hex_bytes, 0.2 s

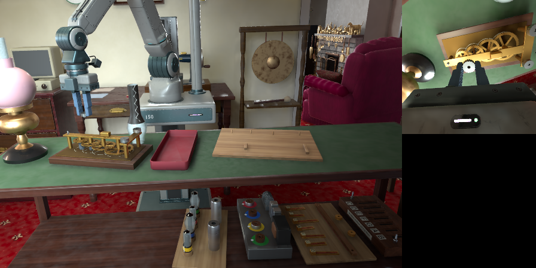R -383 246 938, 0 100 0, 95 0 -33, 24. Base. Camera 398, -1 33 94, 100 3 0

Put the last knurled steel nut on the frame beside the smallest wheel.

74762B83F808800798FFF800800800
